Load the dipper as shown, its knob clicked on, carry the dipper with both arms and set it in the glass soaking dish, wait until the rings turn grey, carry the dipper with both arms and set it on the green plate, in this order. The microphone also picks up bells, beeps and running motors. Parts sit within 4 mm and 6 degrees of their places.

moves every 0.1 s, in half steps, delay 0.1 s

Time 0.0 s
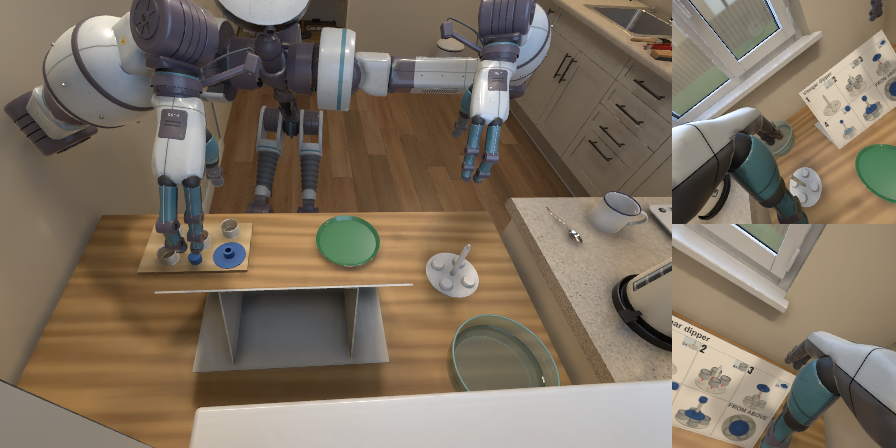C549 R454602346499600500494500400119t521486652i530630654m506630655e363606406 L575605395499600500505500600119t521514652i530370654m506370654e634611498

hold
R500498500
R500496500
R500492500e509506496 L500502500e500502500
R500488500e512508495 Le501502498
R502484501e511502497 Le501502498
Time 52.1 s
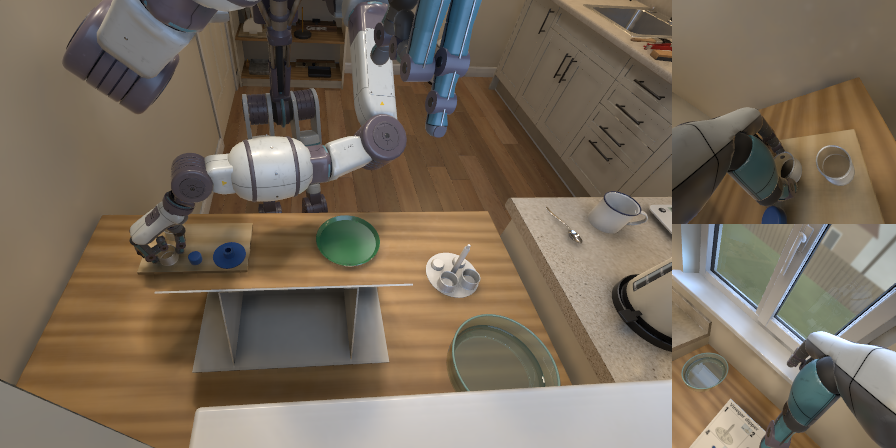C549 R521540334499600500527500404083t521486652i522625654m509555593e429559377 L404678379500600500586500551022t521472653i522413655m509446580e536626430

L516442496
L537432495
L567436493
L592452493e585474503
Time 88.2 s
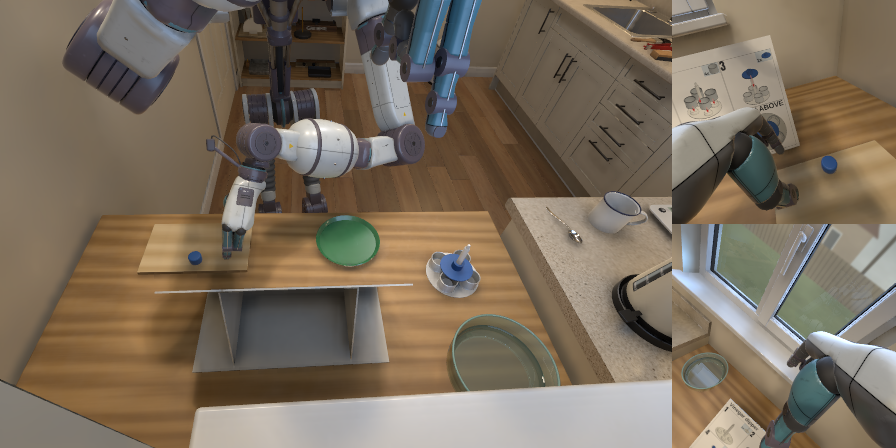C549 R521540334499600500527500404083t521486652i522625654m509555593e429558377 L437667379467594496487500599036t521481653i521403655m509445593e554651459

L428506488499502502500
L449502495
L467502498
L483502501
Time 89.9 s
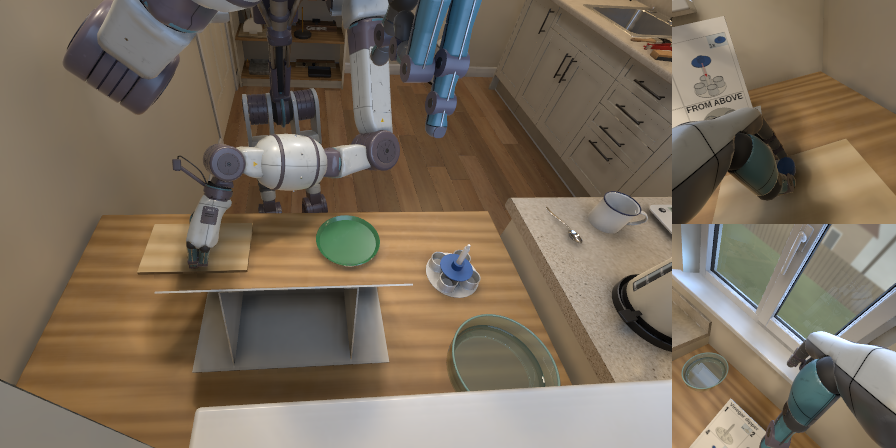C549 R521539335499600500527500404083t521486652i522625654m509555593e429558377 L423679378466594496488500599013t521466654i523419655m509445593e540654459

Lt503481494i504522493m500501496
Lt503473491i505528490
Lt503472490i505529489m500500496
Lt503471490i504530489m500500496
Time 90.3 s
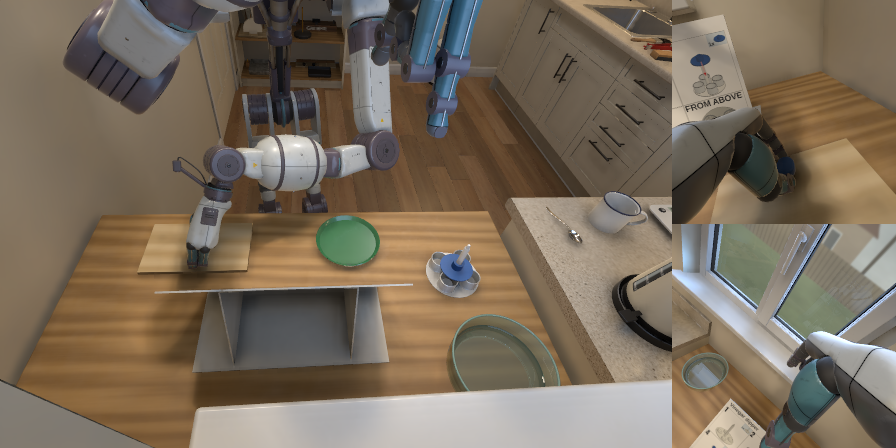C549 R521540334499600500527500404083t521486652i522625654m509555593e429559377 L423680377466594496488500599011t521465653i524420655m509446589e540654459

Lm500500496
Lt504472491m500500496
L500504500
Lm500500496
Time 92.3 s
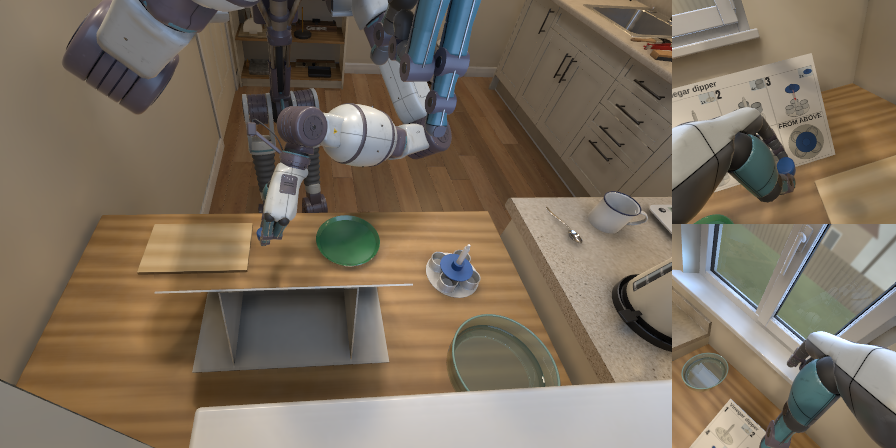C549 R521540334499600500527500404083t521486652i522625654m509555593e429558377 L475651376466594495487500599013t522466653i524421655m509444578e581641466

L608472496t503481495i503518494e580464539
L611474494t503485496i502515495e577462543
L611478494500498500500t502486497i501514496e576464546
L612478495t502488497i501512497e573460550
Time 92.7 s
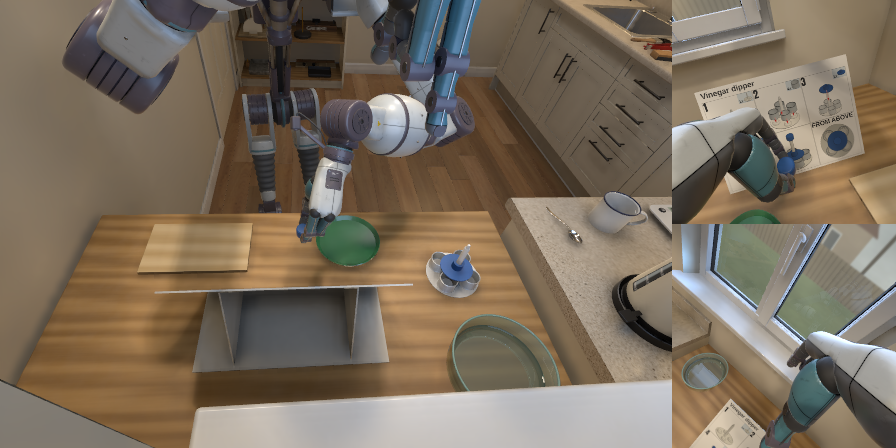C549 R521540334499600500527500404083t521486652i522625654m509555593e429559377 L498645375466594495486500599014t522466653i523421655m509444578e597633475

L612480497t502487497i502513497e568458552
L612480497i502514496e565458554
L612484497500498500500t502483496i503517495e561458554
L612488497t502482495i503518494e556458555
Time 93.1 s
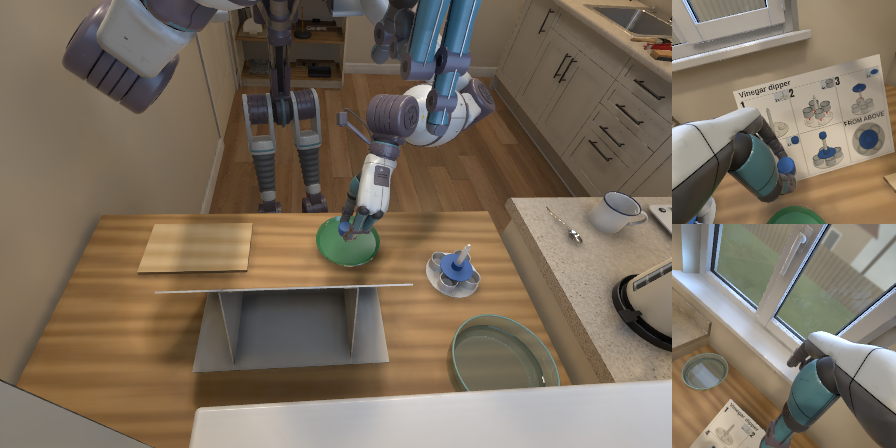C549 R521540334499600500527500404083t521486652i522625654m509555593e429559377 L522642374466594495485500599014t522466653i523420655m509444578e611625486

L614488498t502481495i503519494e552456556
L613492499500498500500t502478494i503522493e547456557
L613494501t502474492i504525491
L613496501t503471491i505527490
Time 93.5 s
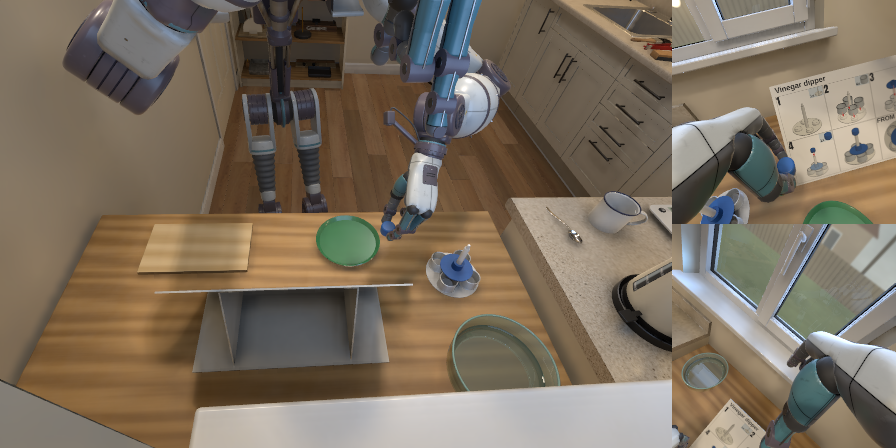C549 R521540334499600500527500404083t521486652i522625654m509555593e429559377 L545640373467594494484500599013t522466653i523421655m509444578e621616497

L615500502t503470490i505529489
L614502504500498500500
L613506506
L611512507500498500500
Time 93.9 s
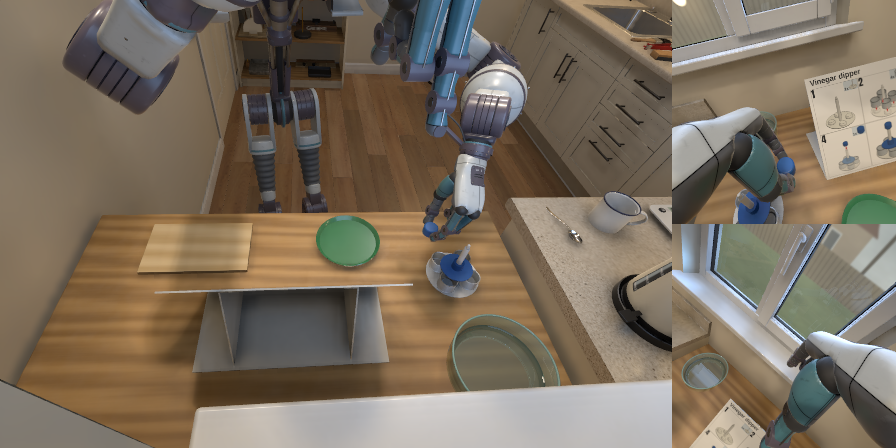C549 R521540334499600500527500404083t521486652i522625654m509555593e429559377 L569640374466594494483500599013t522466653i523421655m509444578e628608508

L608516508
L604518509t504472491i505528490e519468539
L591522511e515472534
L572526510
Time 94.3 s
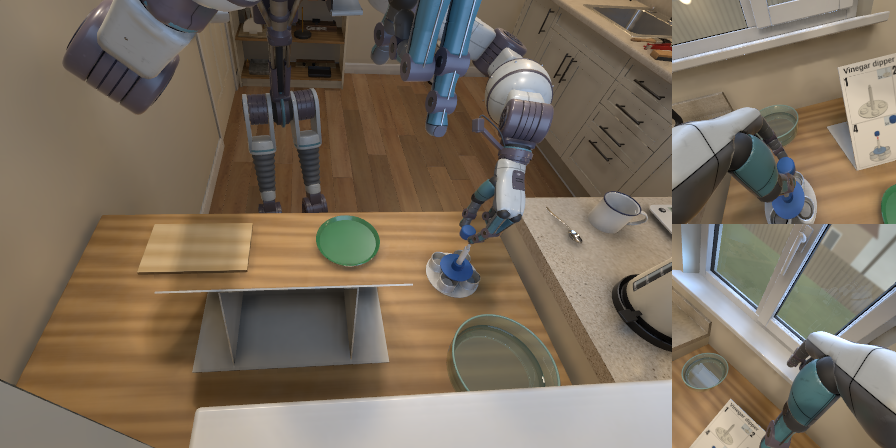C549 R521540334499600500527500404083t521486652i522625654m509555593e429559377 L590645375466594494483500599013t522466653i524421655m509444578e632602517

L548524507t503473491i504527490
L530522505
L513514504t503474492i504526491
hold
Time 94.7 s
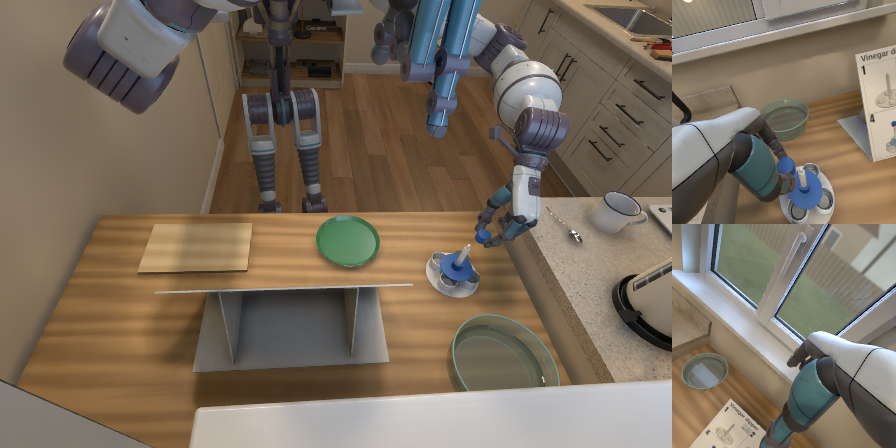C549 R521540334499600500527500404083t521486652i522625654m509555593e429559377 L598649377466594494483500599013t522466653i523421655m509444578e632601519

hold
hold
hold
L483502493
L468506488
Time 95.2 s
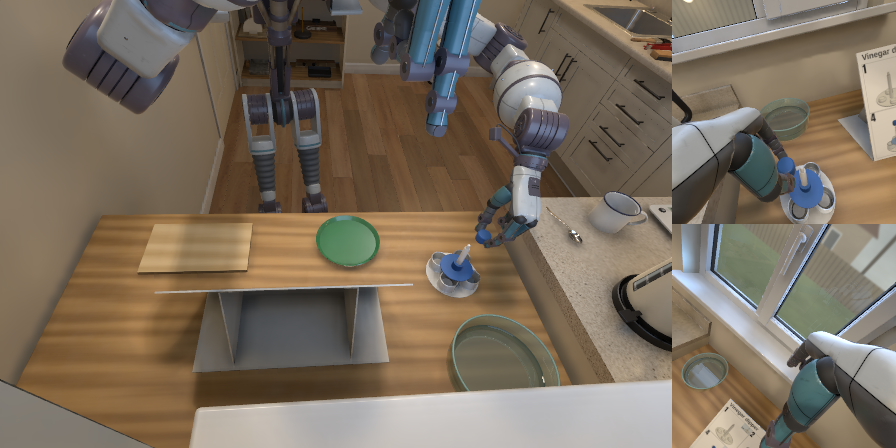C549 R521540334499600500527500404083t521486652i522625654m509555593e429558377 L598649377467594494483500598013t522466653i523421655m509444578e632601519

L464514487
L472520489t503475492i504525491
L485522493
L494518498
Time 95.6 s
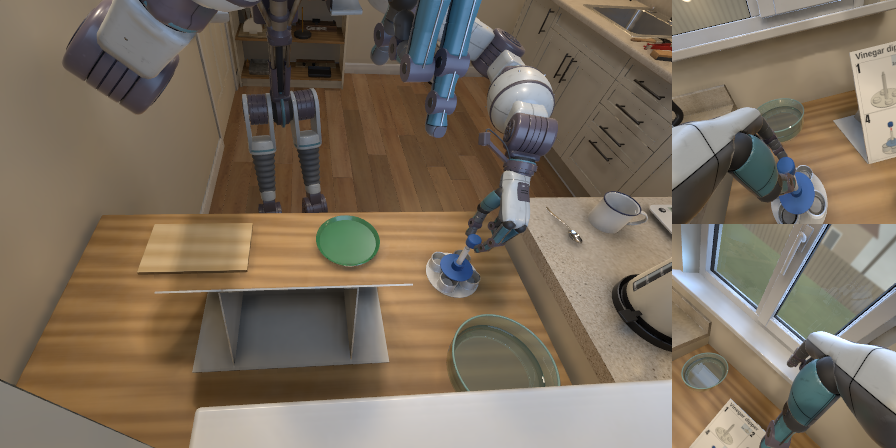C549 R521540334499600500527500404083t521486652i522625654m509555593e429559377 L591652374467594494483500599013t522466653i523421655m509444578e630605516

L500512500i504526491
hold
hold
hold
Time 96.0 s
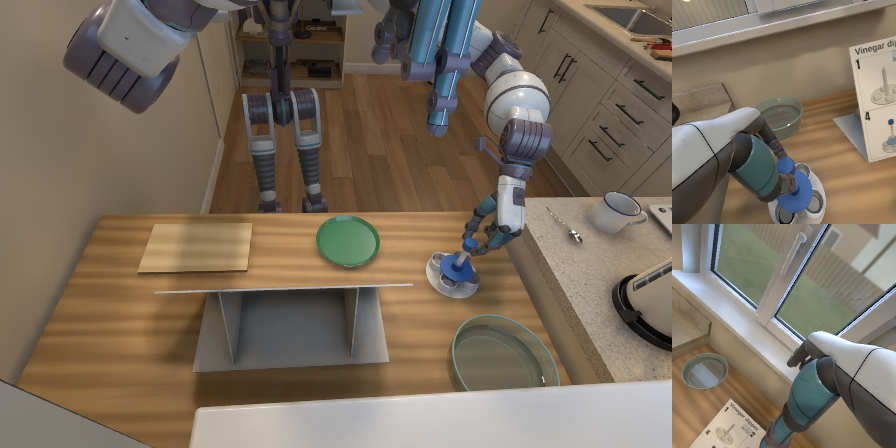C549 R521540335499600500527500404083t521486652i522625654m509555593e429558377 L591654374466594494483500599013t522466653i523421655m509444578e630605516

L500506500
L500512500
L500516500
L500522500
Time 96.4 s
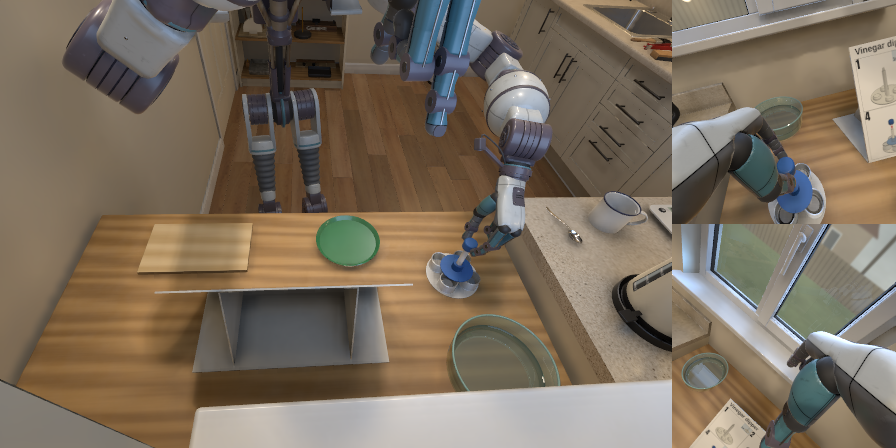C549 R521539335499600500527500404083t521486652i522625654m509555593e429558377 L591654374466594494483501599013t522466653i523421655m509444578e630606516

L500526500t503473492i505527491
L500528500t502472491i505528490
Li505529489
L498526499t501471491
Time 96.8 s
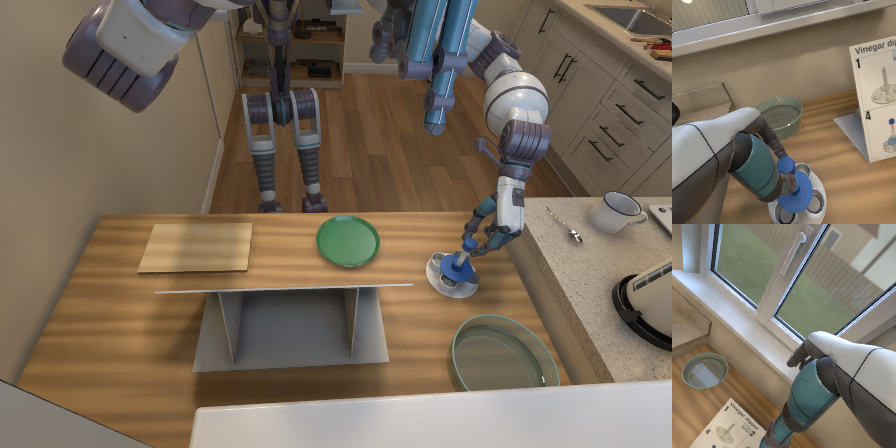C549 R521540335499600500527500404083t521486652i522625654m509555593e429559377 L591655374466594493483501599013t523466653i523421655m509444578e629606516

hold
hold
L498516499
L498506499
L498500499
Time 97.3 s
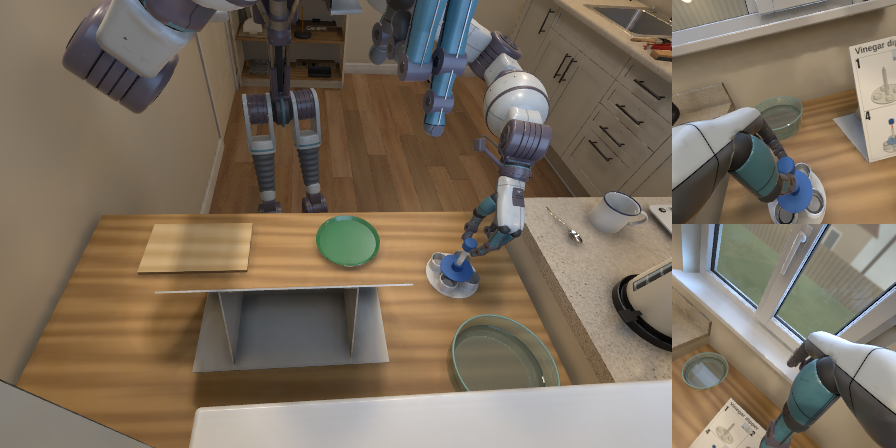C549 R521540335499600500527500404083t521486652i522625654m509555593e429559377 L591654374466594494483500599013t522466653i523421655m509444578e630606516

L498496499
L500496500
hold
hold
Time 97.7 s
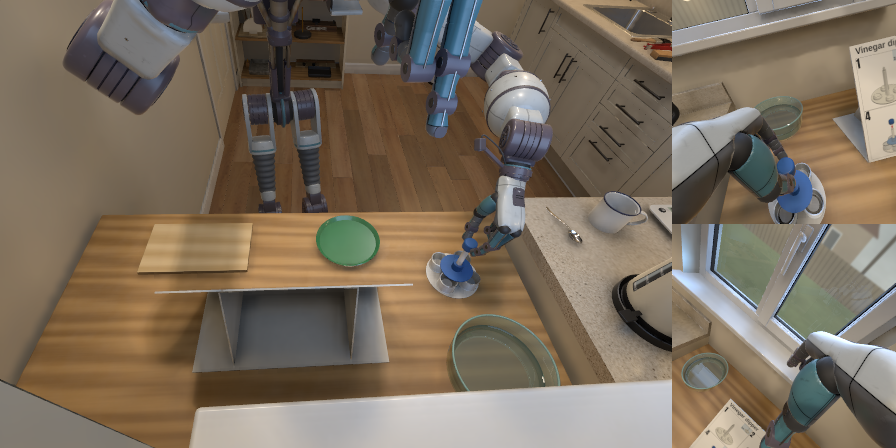C549 R521539334499600500527500404083t521486652i522625654m509555593e429558377 L591654374467594494483500598013t521466653i523421655m509444578e630606516

hold
Lt505472491i505527490
hold
hold
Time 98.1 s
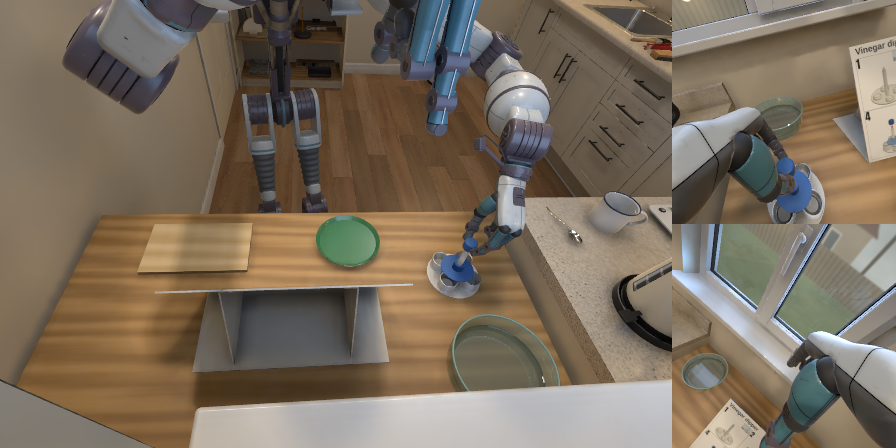C549 R521539334499600500527500404083t521486652i522625654m509555593e429558377 L591654374467594494483500599013t521466653i524421655m509444578e630606516

R506516506t500503501i499496501e490498499 L500500500t502486497i501514496
R514532515t500506501i499493500e478494497 L500502500t499500500i499500500
R524554524499502497500t500510501i500490500e465492498 L499504502t500501500i499500500
R532568531498506493500t500511500i500491499e458488500 Li500499500
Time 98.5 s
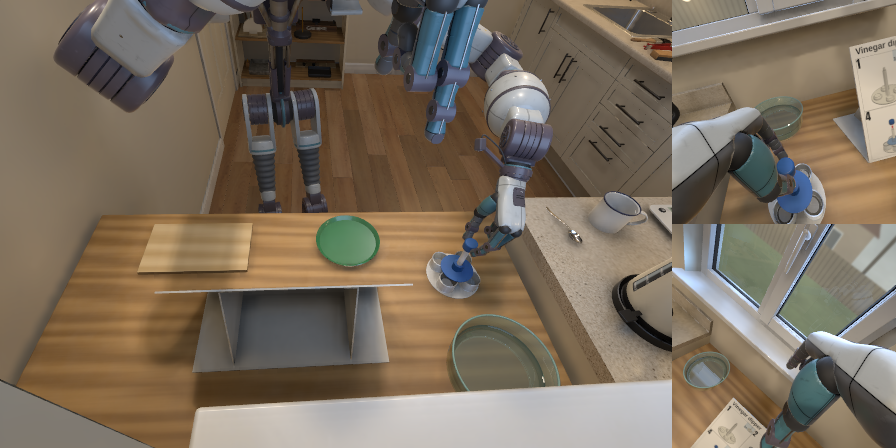C549 R524545337499600499527500404073t522493653i521617655m509555593e425557377 L591654374466594494483500599016t520468653i523420655m509444578e630606516

R539582535500510485500t500511500i500491499e458496500 Lt500501500
R543590538500516481500t500510500i500491500e473526500 Li500500499
R542596540499520477500t500511500i500490500e492562500 Lt500505500i499496499m500500501
R544594541498520474500t500511500i500489500e503580503 L503500499t501507500i498491499m500501506
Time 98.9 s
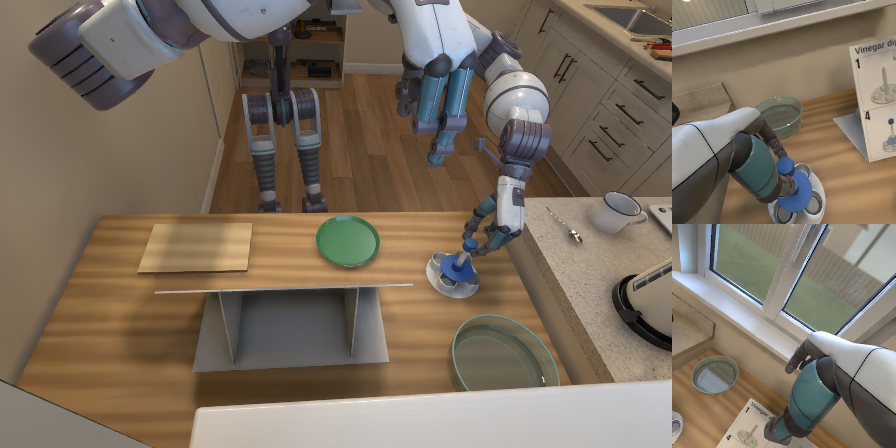C549 R533563345511599497516495401054t522506653i522606654m509555593e419562377 L591654374467594494483500599018t520469653i523418655m509444579e630606516

R544592539498522472500t500511500i500489500e506586506 L516498503t501507500i498488500m500500507
R542590540496522472500t500511500i501489500e509584511 L530494505499500502500t501504500i499493500m499500507
R540590540496524472500t500511500i500495500e512584514 L541498509500502506500t501501500i500498500m499500507
R542588540496524472500t500503500i499500500e516584517 L544502507498506512500i500501500m500501506
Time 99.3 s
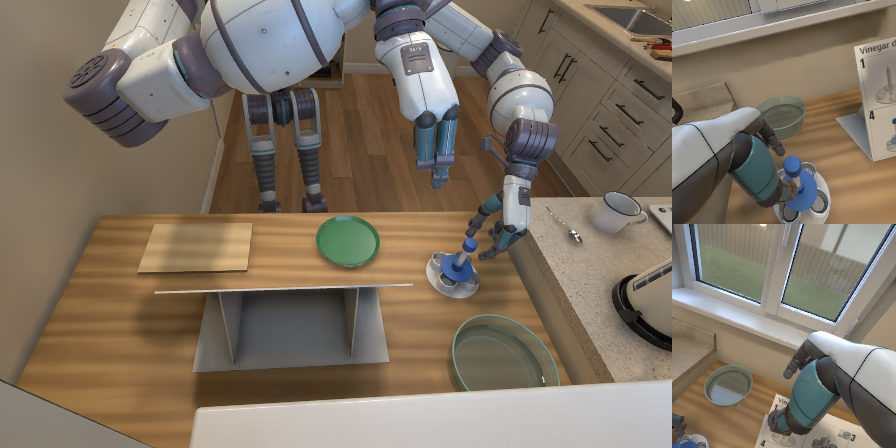C549 R542582353530595491499491400034t522519653i522593654m509555593e421579379 L596653375465593494483500599029t521476653i522408654m508444587e631604518

R543588538496524472500t500505499i500492499m500500498e521584521 L534506504498510520500m500501505
R543592538496524474500t500499500i500499500m500500499e524584524 L521510500498512527500m500501503
R541592538496524474500t500502500i500498500e525584529 L511512497499514531500
R541592538496522474500t500504500i500497500e528584532 L509514499498514533500m500500501
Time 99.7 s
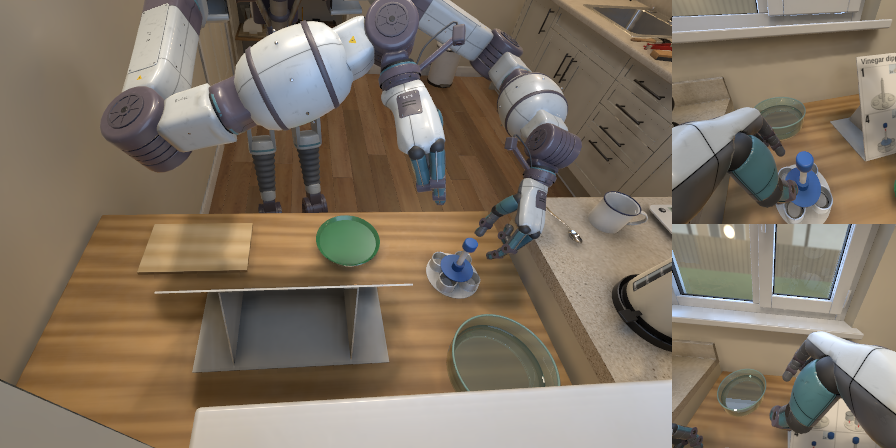C549 R552600361546587481479490403031t522522653i522591654m509554592e426597384 L600655375449586497492499600028t521475653i522408654m508446592e630606517

R542590540496522472500t501515498i502485498m500500497e531586537 L507514498498514533500
R542594540496524472500t500502500i500501500m500500501e533586542 L509516499497514529500
R544594541496524474500e538582547 L508516496497512524500
R544596541497522476500e538578552 L506520495498510520500
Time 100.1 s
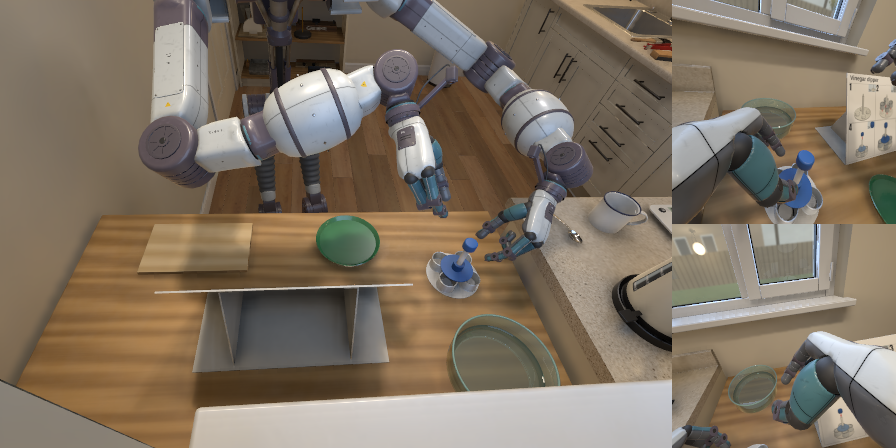C549 R561619368558576470462493408023t522528653i522588654m509554592e433614392 L601657375432573501502500600028t521475653i522408654m509446593e625614513

R543596543497520476500e538576554 L504522495500506515500
R542596540496520478500e539584564 L503520497501504509500
R540594540496518480500 L503514499
R538590539496514484500 L500504500
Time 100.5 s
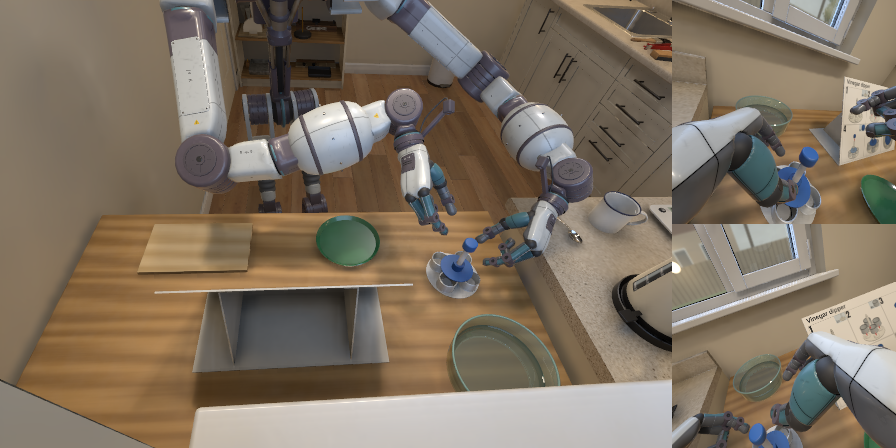C549 R571638376565565460449499414027t522525653i522591654m509554593e441631405 L602661374427568504505500600028t522475653i522408654m509446593e622618509

R534576533497508491500e528542544
R528562525499504496500e522526530
R518546516e515514519
R513534512e509512513
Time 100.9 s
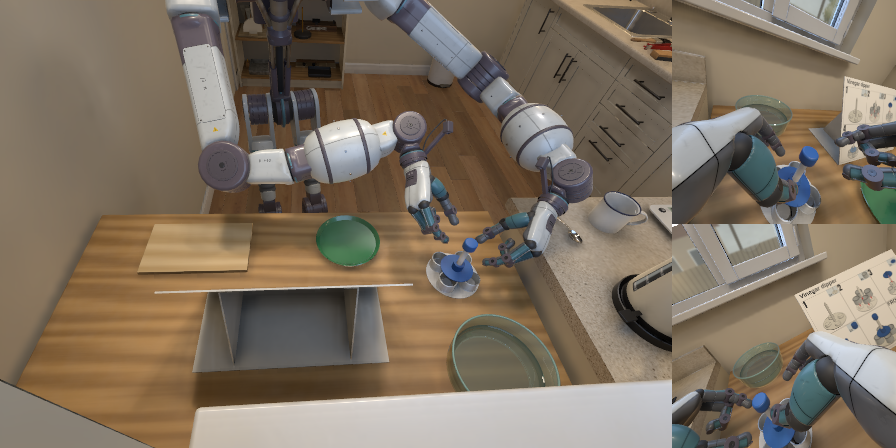C549 R577651382566562457445500416027t522525653i522591654m509554593e446637412 L602661375427568504505500600028t522475653i522408654m509446593e622618509

R506516506
hold
hold
hold
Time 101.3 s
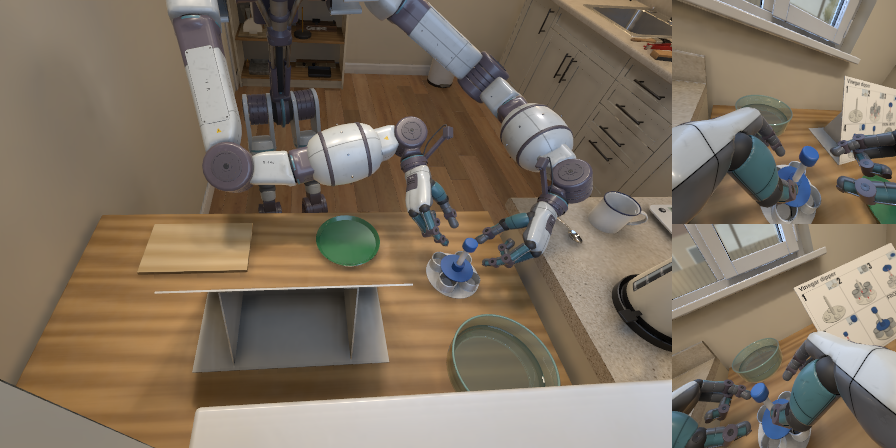C549 R578653383566561457445500416027t522525653i522591654m509554593e447638413 L602661374427568504505500600028t522475653i522408654m509446593e623618509

hold
R508506494t500501500i500499500 L494508500t500498500i500501500
R518512489t500504500i500496500 L486516498t500495500i501504500
R528520484 L477524499t500495500
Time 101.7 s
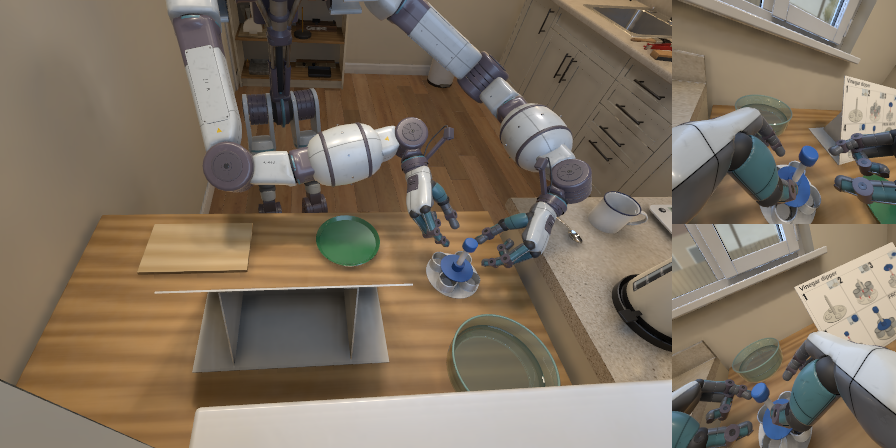C549 R579655381566562457445500416026t522526653i522590654m509554593e448638414 L600662374427568504505500600026t522474653i522409655m509446593e622618509

R533526481t500504500i500496500 L473528500t500495500i501504500
R533526481t500503500i501496500e525494506 L471528499t500496500i500504500e494508505
R529526482t500503500e522492503 L471526499t500496500i500504500
R526520485t499503500i500497500 L477520499t500496500i500504500
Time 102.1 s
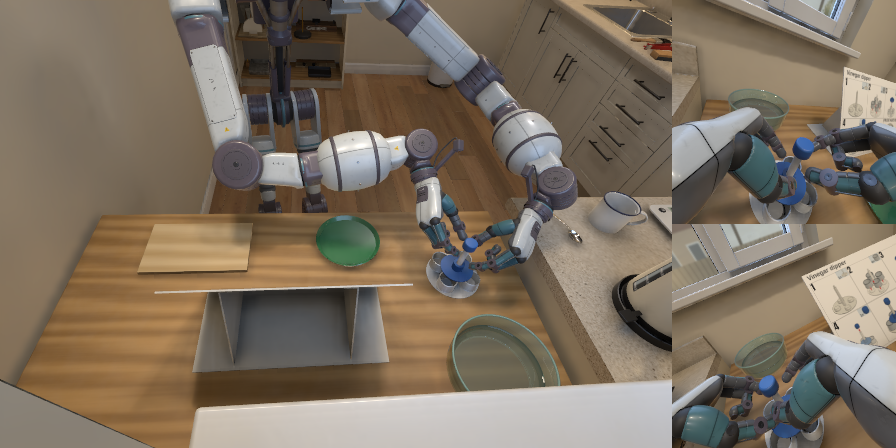C549 R586660377566562457445500416019t522530653i523585654m509554593e453637415 L595667374427568504505500600018t522468653i523414655m509446593e621620509

R521520488t500503500i500497500 L480520502t499496500i500504500
R514514490t500503500i500497500e511492497 L487512502t499496500i500504500
R511508493t500503500i500497500e507486490 L489508501t500501500i500504500
Rt500503500i500497500e505488491 Li500504500
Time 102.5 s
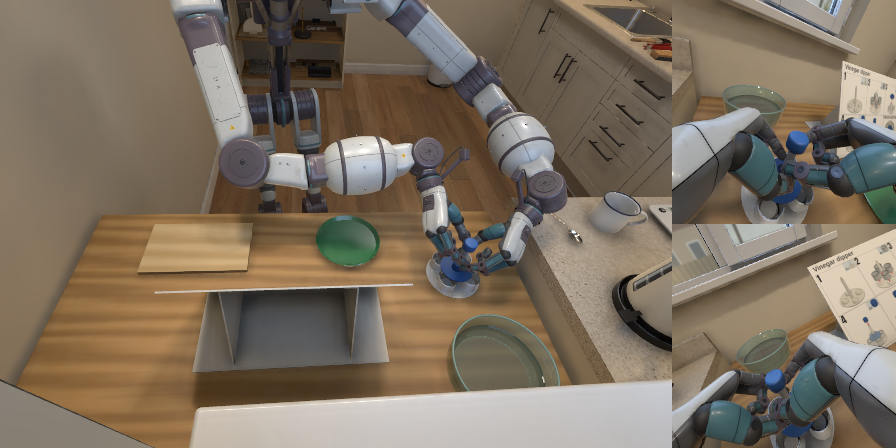C549 R589663375566561457445500416013t521535653i523582654m509554593e456636415 L592670375427568504505500600012t520464653i523419655m509446593e620622510

Ri500497500 Li500504500
Rt500502500i501496500 Li501504500
Rt500503500 Li501504500
Ri501496500 Li500504500
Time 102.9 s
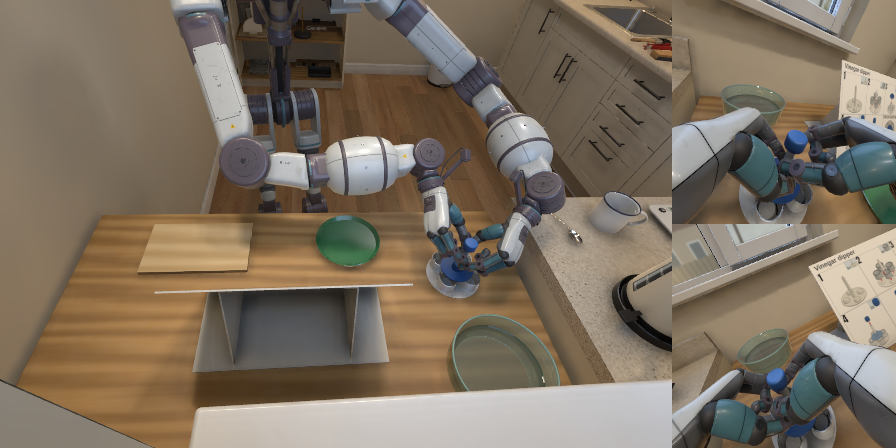C549 R589663375566562457445500416008t522538653i524578655m509554593e456635414 L591671375427568504505500600012t521467653i524424655m509446593e620622510

Rt500503500i500497500 Li500504500
Rt500503500i500497500 Li500502500
Ri500497500 Lt501495499i501503499
Rt499503500i500497500 Lt501488498i501509497m500500496
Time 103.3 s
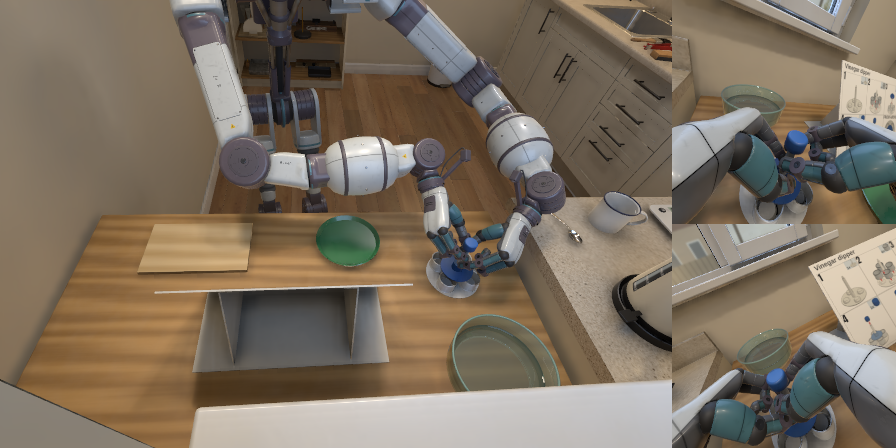C549 R589663375566562457445500416003t522541653i524574655m509554593e456635414 L591671374427568504505500600010t521466653i524426655m509446593e620622510

Rt499503500i500496500 Lt501483496i502514495
Rt499499500i500496500 Lt501485496i502515495m500500496
Rt500498500 Lt501487496i502515495m500500496
Rt500504499i500497499 Lm500500496
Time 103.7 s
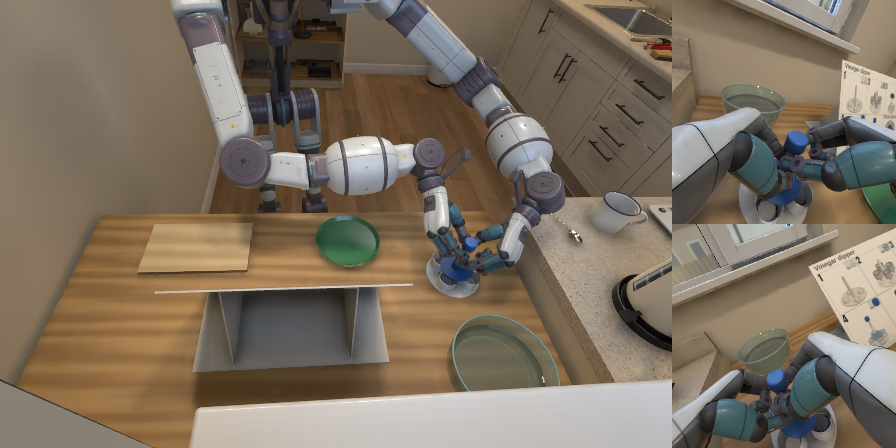C549 R589663375566562457445500416001t522541653i524571655m509554593e456635414 L591671375427568504505500600000t521458652i524429654m509445588e620622510

Rt501512497i502492497m500500496 L500500500i503515495m500500496
Rt501518495i502487495 Lm500500496
Rt501518494i502485494m500500496 Lm500500496
Ri502485494m500500496 Lt501493499i501510497m500500496
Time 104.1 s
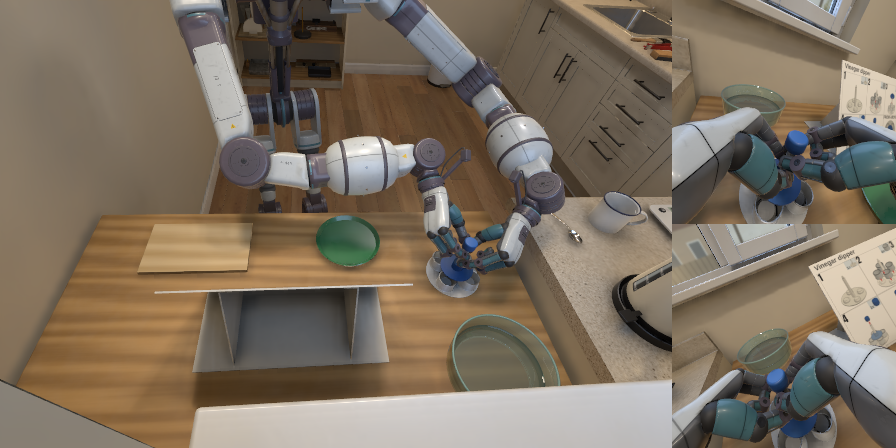C549 R590663375566562457445500416000t522543653i524570654m509555589e456635414 L591671374427568504505500600000t522458652i525429654m509445583e620622510

Rm500500496 Lt501498500i500505498m500500496
Rm500500496 Lm500499497
Rm500500496
hold
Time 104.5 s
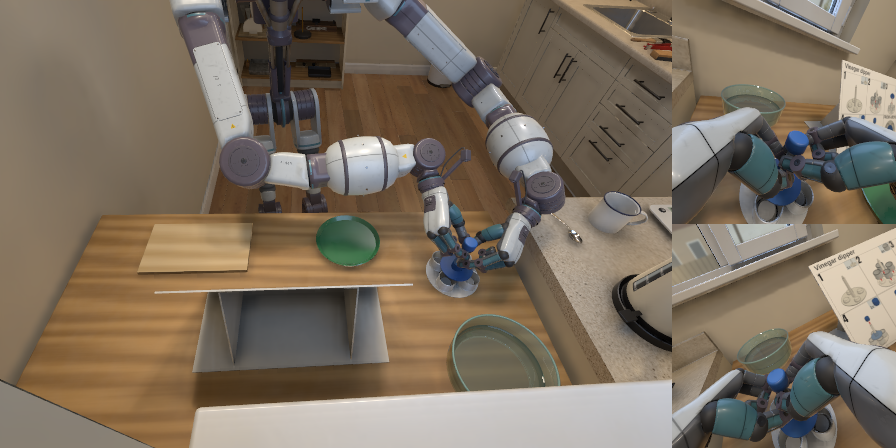C549 R590663375566562457445500416000t522543653i524570654m509555584e456635414 L591671374427568504505500600002t522459652i525429654m509444579e620622510

Rm500500496
R500492500e501490490 L502492501
R500476500m500501497e502478480 L500476500
R500452494e501472477 L500452494t501496499i501507498
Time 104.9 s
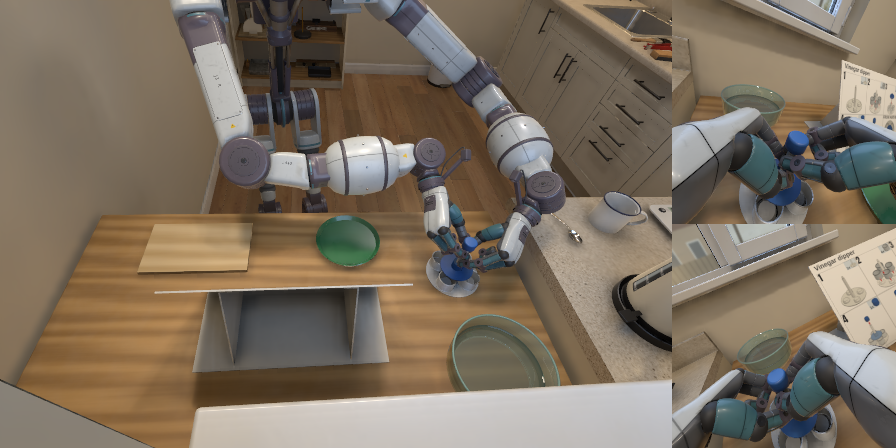C549 R590662375566562457445500416000t521543652i524570654m509555580e457633412 L591669374427568504505500600002t522459652i524429654m509444578e620622510

R499430483e501468475 L498430485t501494498i501509497
R499422468500498500500e498466472 L499422470t501492498i501510497
R500422452500496500500e495462467 L500422454500496500500t501491497i502512496
R501432437500494500500e490460464 L502430440500492500500t501489497i502514495
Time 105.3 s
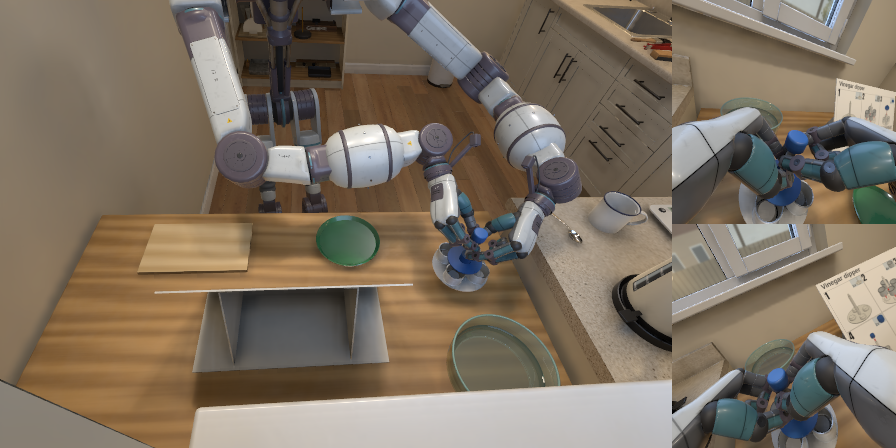C549 R590646369567561458446500416000t521544652i524570654m509556579e456626407 L591654369427568503504500600001t522458652i524429654m509444578e622617506

R502438425500490500500e485458462 L505438430500490500500t502487496i503515494
R505450418500486500500e480458464 L507450425500488500500
R506458412500482500500e477458466 L508458419500484500500t502487496i503516494
R507470408498482499500e476448461 L509470417500480500500
